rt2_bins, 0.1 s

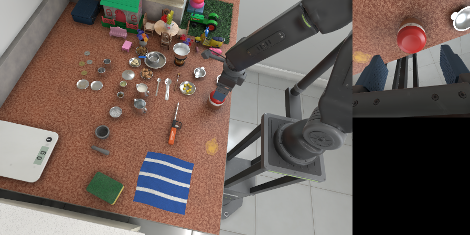R 231 -178 121, 0 0 -100, -25 -97 0, 86. Camera 384 296 741, -2 -45 -89, -98 -19 11

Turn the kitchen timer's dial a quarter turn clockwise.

0 128 127 130 128 128 128 20
